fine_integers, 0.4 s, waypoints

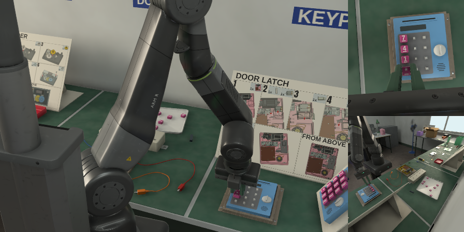R 318 -283 844, 39 -3 -92, -9 -100 0, 16. Base. Camera -589 -344 1562, 85 23 -48, 27 -96 1
31826,-28282,84393,30645,-1370,6158,1570,0,0,0

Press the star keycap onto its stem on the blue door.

31919,-28138,82760,30674,-1240,6161,0,-4,-4,0
